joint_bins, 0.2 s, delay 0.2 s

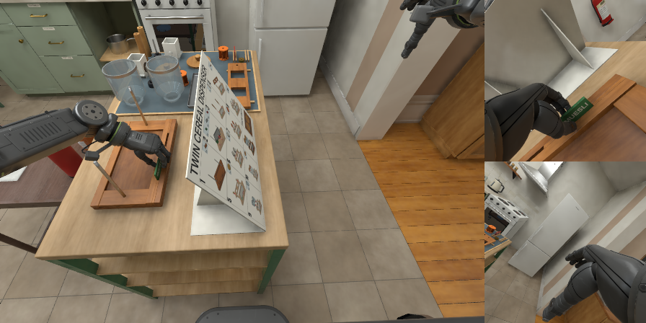R joints -20 120 30 116 54 -49 77, 571 -329 384, 49 -9 -87, 85 -15 50, 81, tips 13 -10 103, 18 89 104, 3 90 105, -11 90 102, -24 88 86. L joints 75 52 -94 76 132 -60 -86, 525 225 48, 0 -14 -99, 2 99 -14, 16, tips 13 -25 105, 20 -53 105, 5 -54 106, -8 -34 55, -18 -33 50. Torso joints 778. Base. Head -2 52. Camera 129 -3 561, 61 -2 -79, -4 -100 0

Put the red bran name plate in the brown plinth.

128 128 128 128 128 128 128 255 128 128 128 128 128 128 128 128 128 128 128 128 128 128 128 141 138 129 141 128 128 144 53 128 128 128 128 128 128 128 128 128 128 128 128 128 128 128 128 128 128 128 128 128
